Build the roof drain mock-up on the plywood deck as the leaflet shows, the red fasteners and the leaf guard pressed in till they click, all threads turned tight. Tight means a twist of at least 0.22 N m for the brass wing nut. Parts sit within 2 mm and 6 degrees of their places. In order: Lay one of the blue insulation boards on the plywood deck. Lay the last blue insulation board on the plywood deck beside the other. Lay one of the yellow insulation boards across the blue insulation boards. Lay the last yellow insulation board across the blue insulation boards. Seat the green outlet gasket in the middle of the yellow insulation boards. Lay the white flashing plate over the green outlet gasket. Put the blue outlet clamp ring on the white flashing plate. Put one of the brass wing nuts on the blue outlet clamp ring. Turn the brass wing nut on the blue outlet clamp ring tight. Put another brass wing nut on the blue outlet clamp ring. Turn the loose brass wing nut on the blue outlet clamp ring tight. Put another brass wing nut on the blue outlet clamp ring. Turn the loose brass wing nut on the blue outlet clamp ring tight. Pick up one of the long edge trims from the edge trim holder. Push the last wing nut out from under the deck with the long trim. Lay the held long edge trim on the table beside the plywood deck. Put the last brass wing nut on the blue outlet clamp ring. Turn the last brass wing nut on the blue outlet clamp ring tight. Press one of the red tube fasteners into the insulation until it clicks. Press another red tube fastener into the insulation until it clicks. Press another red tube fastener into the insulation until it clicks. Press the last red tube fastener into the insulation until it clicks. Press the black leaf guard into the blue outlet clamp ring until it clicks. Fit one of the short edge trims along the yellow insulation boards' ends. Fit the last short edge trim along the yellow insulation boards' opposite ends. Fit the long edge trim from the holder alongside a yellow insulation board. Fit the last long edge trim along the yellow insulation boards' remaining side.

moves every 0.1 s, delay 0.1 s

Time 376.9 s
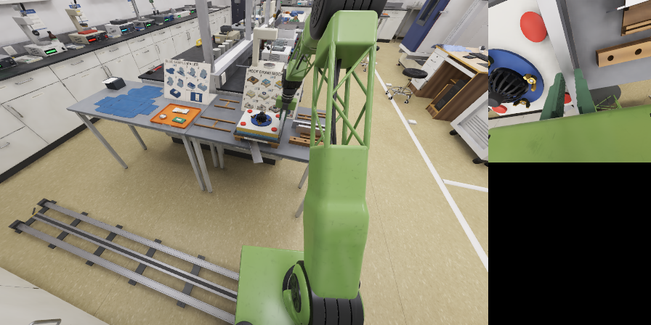C548 R558648463497600497595502470018e556511376 E505549

R499512500
R500508500
R500506500
R500506501
R501503502500500499500
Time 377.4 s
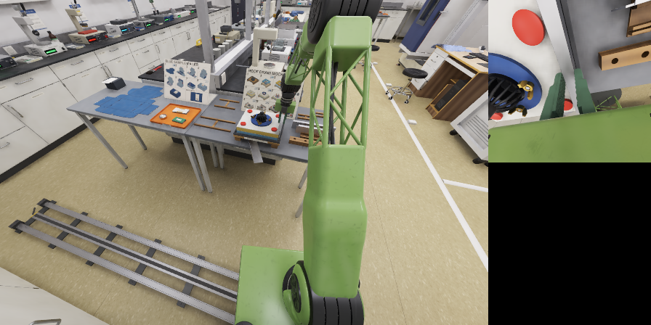C549 R558653463497600497595502470018e556513379 E505549

R501501503
R500501501502500499500
R500501499503500499500
R500500499503500499500
hold
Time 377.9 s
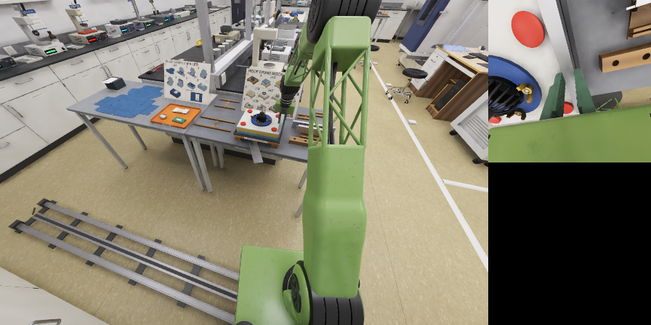C549 R558654463498600500595502470018e555513378 E505549

hold
R500500500
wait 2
R500500500500500500510
R500500500500500500504
hold
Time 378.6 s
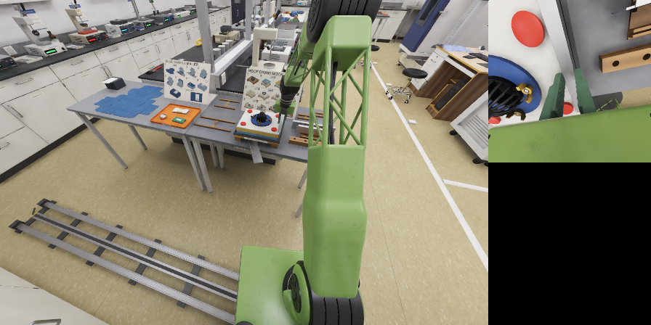C549 R558654464499600501595502470022e555513378 E505549

hold
R501494500500499500500
R502483500500498500500
R513480500500491500507
R531489500500478500500
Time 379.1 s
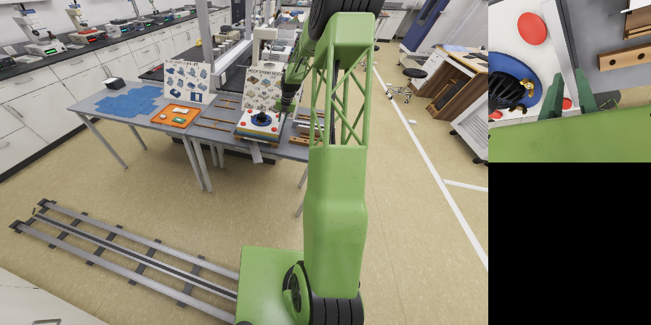C548 R560648464499600501597501476023e557510376 E505549

R544499500500468500500
R546502500500466500500
R545502500500466499500
R547504501500465499500
R547503500501465499500
